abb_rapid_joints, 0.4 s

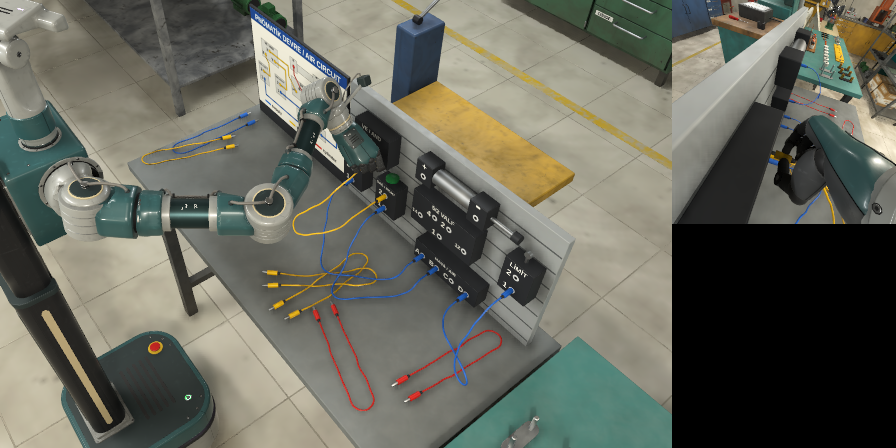R joints 81 36 -70 76 39 -107 128, 687 -277 243, 38 5 -92, -6 -99 -8, 0, tips 17 36 106, 18 56 108, 7 45 63, -10 43 55, -22 42 51. Torso joints 679. Base. Camera -72 -1115 1277, 41 53 -74, 79 -61 0
MoveAbsJ [80.8,36.3,-69.5,76.0,39.4,-107.3,128.4], vmax, fine, tool0;
g_MoveTo 0.0;
Set_thumb [17.2,36.0,105.8];
Set_index [18.5,56.2,108.1];
Set_middle [6.7,45.5,62.6];
Set_ring [-9.9,43.4,55.4];
Set_little [-22.4,41.6,50.9];
Set_torso [679.2];
Set_base [0.0,0.0,0.0];

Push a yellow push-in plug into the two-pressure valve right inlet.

MoveAbsJ [81.8,33.0,-69.8,69.7,38.5,-106.4,128.0], vmax, fine, tool0;
g_MoveTo 0.3;
Set_thumb [21.4,59.8,89.9];
Set_index [24.5,33.3,90.2];
Set_middle [6.7,45.1,62.3];
Set_ring [-10.1,42.8,55.4];
Set_little [-21.5,42.2,50.3];
Set_base [0.1,0.0,0.0];
